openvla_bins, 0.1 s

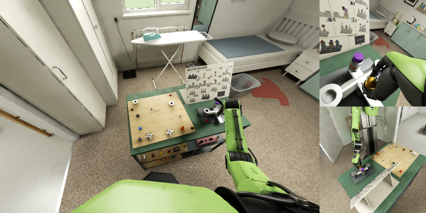R 446 39 782, -7 52 85, 82 -46 35, 18, tips 11 24 125, 19 70 126, 7 44 70, -10 42 61. Base. Camera 734, 0 -60 -80

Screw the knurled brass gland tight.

128 128 128 128 128 128 24 126 131 128 130 126 128 128 128 128 128 128 128 128 128 128
